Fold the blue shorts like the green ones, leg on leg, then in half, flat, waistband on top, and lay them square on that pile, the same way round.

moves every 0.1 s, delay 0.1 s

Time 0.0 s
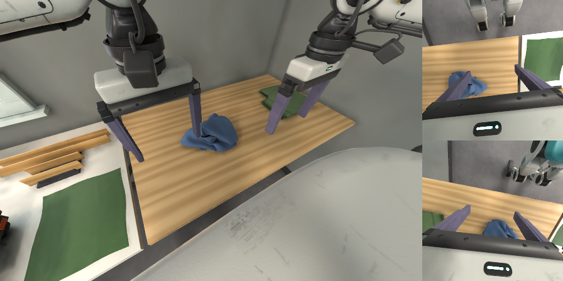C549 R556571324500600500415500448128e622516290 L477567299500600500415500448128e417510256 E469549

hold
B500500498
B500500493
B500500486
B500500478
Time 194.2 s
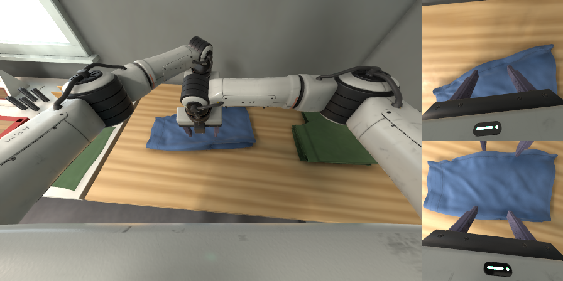C555 R493613333500595531600500501088e567543301 L492615379500597526600500501086e450544300 E500555

R500511504 L501510499
R500513503499500500500 L502513499
R500515504499500500500 L501515499499501500500
R500516505 L501515499
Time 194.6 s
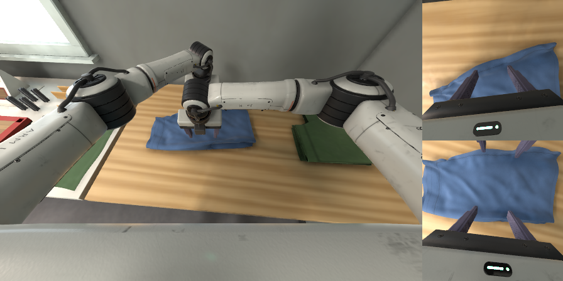C555 R493618334500595530600500500088e566546301 L493619379500597526600500500086e451546300 E500555

R501515505500501500500 L502514499
R501514504 L502513499500501500500
R500511503 L501511499
R500508502499500500500 L500507500
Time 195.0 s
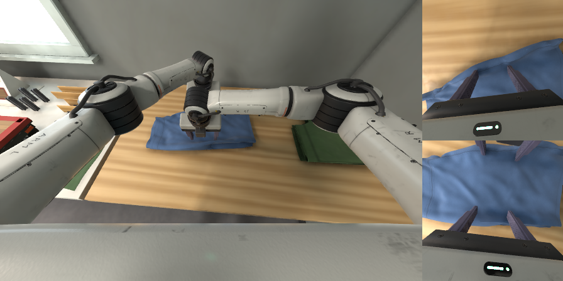C555 R493624336501595530600500499088e565549300 L493625378500597524600500499086e454549299 E500555

L500504500
R500501501
R500500500
hold
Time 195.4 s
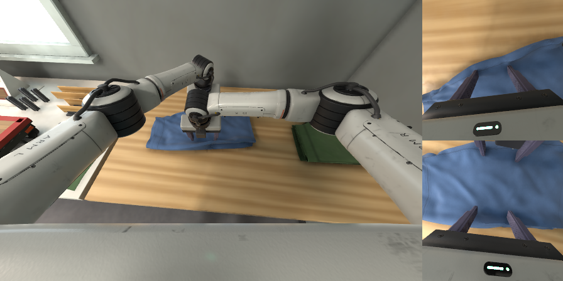C555 R493627337501596529600500499088e565550300 L493627378500597525600500499086e455550298 E500555

hold
R500502500 L500501500
R500504500 L500503500
R500505500 L500505500
R500504500 L500505500
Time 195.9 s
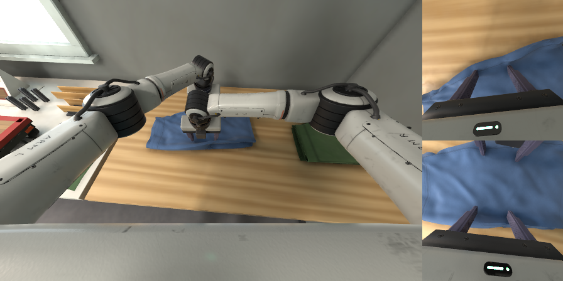C555 R493627337501596529600500499088e565551300 L493628378500597525600500499086e455550298 E500555

R500504500 L501505500
R500504500500500500497 L501505500
R500505500 L500504500
R500505500 L499504500
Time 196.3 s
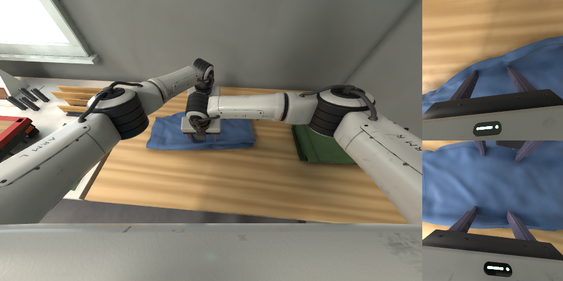C555 R493629337501596529600500499088e565552300 L494630378500597524600500499086e456551298 E500555

R500505500 L500506500
R500500500 L500500500
hold
hold
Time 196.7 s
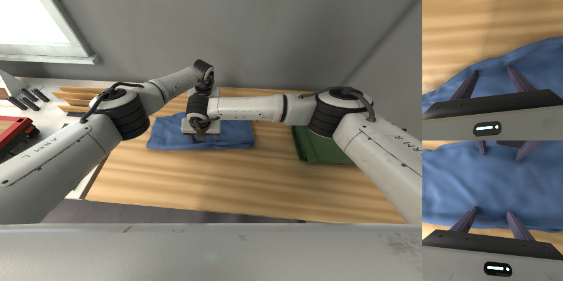C555 R493630337501596529600500499085e564552300 L494630378500597525600500499086e456552298 E500555

hold
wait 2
L500501500
R501502500
R501503500
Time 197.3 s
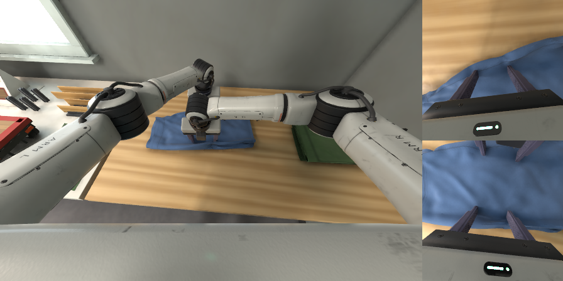C555 R493630337501596529600500499085e564552300 L494630378500597525600500499086e456552298 E500555

R500504500
R500506500
R500500500
hold
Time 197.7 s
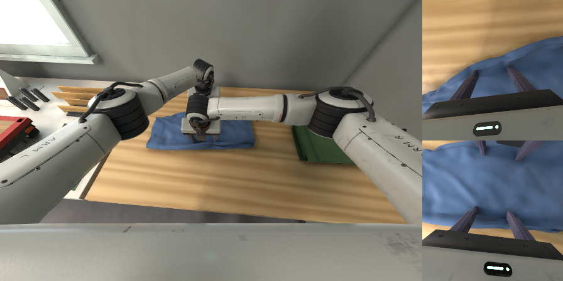C555 R493630337500596529600500499085e564552300 L494630378500597525600500499086e456552298 E500555

L500500500
L500500500
hold
hold
